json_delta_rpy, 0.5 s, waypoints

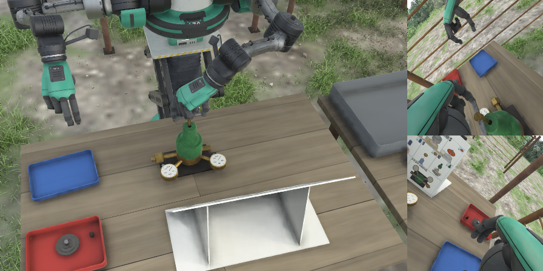R 453 -422 233, 0 -1 -100, 100 -2 0, 56, tips 15 11 124, 24 82 125, 6 83 125, -10 40 66, -21 39 59. L 529 -126 217, 0 0 -100, 0 100 0, 43, tips 15 -8 125, 15 -85 125, 6 -45 63, -10 -43 56, -22 -42 51. Base. Camera 1217 -322 982, -61 21 -76, 29 96 4

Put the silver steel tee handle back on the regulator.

{"right": {"position": {"x": 0.0, "y": 0.2, "z": 0.2}, "rotation": {"roll": -0.1, "pitch": 0.0, "yaw": -0.1}, "thumb": {"thumb_x": 0.0, "thumb_y": -0.5, "thumb_z": 0.0}, "index": {"index_x": -0.2, "index_y": 0.3, "index_z": 0.0}, "middle": {"middle_x": 0.0, "middle_y": 0.2, "middle_z": 0.0}, "ring": {"ring_x": 0.0, "ring_y": 0.1, "ring_z": 0.0}, "little": {"little_x": 0.0, "little_y": 0.1, "little_z": -0.2}}, "left": {"position": {"x": -0.3, "y": 2.0, "z": 0.6}, "rotation": {"roll": 0.0, "pitch": 0.0, "yaw": 0.1}, "grip": 0.29, "thumb": {"thumb_x": 0.7, "thumb_y": -13.1, "thumb_z": -0.3}, "index": {"index_x": 1.5, "index_y": 12.5, "index_z": 0.1}, "middle": {"middle_x": 0.0, "middle_y": 0.0, "middle_z": -0.1}, "ring": {"ring_x": -0.2, "ring_y": -0.3, "ring_z": -0.3}, "little": {"little_x": 0.7, "little_y": 0.7, "little_z": 0.2}}, "base": {"forward": 0.2, "left": -0.1, "turn_left": 0.0}}
